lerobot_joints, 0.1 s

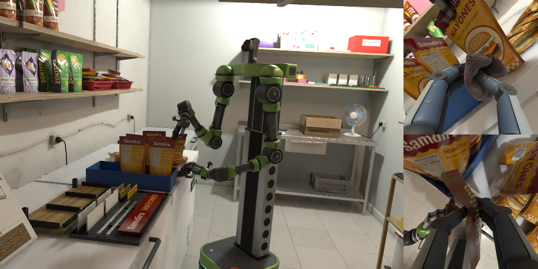R joints 6 2 139 47 -114 105, 467 -177 1092, 42 1 -91, 3 -100 0, 0, tips 0 -3 144, 12 10 149, -12 11 150. L joints -16 -16 93 77 -62 -52, 432 -61 937, 59 -78 22, -44 -54 -72, 0, tips 0 10 144, 12 -7 147, -12 -6 147. Torso joints 680. Base. Camera 1457 1576 1477, -55 -82 -17, -83 55 6
{"right_j1.pos": 5.5, "right_j2.pos": 2.5, "right_j3.pos": 139.4, "right_j4.pos": 47.5, "right_j5.pos": -113.5, "right_j6.pos": 104.7, "right_grip.pos": 0, "right_thumb_x.pos": 0.0, "right_thumb_y.pos": -2.6, "right_thumb_z.pos": 144.5, "right_index_x.pos": 11.5, "right_index_y.pos": 9.6, "right_index_z.pos": 148.9, "right_middle_x.pos": -11.5, "right_middle_y.pos": 11.2, "right_middle_z.pos": 150.1, "left_j1.pos": -15.5, "left_j2.pos": -15.8, "left_j3.pos": 93.0, "left_j4.pos": 77.3, "left_j5.pos": -62.1, "left_j6.pos": -52.4, "left_grip.pos": 0, "left_thumb_x.pos": 0.0, "left_thumb_y.pos": 10.5, "left_thumb_z.pos": 144.4, "left_index_x.pos": 11.5, "left_index_y.pos": -7.2, "left_index_z.pos": 147.5, "left_middle_x.pos": -11.5, "left_middle_y.pos": -6.3, "left_middle_z.pos": 147.2, "t1.pos": 680.4, "forward.pos": 0.0, "left.pos": 0.0, "turn_left.pos": 0.0}

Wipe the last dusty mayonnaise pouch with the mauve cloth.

{"right_j1.pos": 5.5, "right_j2.pos": 2.7, "right_j3.pos": 139.7, "right_j4.pos": 47.5, "right_j5.pos": -113.7, "right_j6.pos": 105.0, "right_grip.pos": 0, "right_thumb_x.pos": 0.0, "right_thumb_y.pos": 15.8, "right_thumb_z.pos": 134.0, "right_index_x.pos": 11.5, "right_index_y.pos": -11.4, "right_index_z.pos": 138.2, "right_middle_x.pos": -11.5, "right_middle_y.pos": -13.1, "right_middle_z.pos": 137.9, "left_j1.pos": -14.7, "left_j2.pos": -17.4, "left_j3.pos": 95.3, "left_j4.pos": 76.1, "left_j5.pos": -62.1, "left_j6.pos": -51.1, "left_grip.pos": 0, "left_thumb_x.pos": 0.0, "left_thumb_y.pos": -10.3, "left_thumb_z.pos": 133.8, "left_index_x.pos": 11.5, "left_index_y.pos": 13.2, "left_index_z.pos": 136.9, "left_middle_x.pos": -11.5, "left_middle_y.pos": 12.9, "left_middle_z.pos": 138.1, "t1.pos": 680.7, "forward.pos": 0.1, "left.pos": -0.1, "turn_left.pos": 0.0}
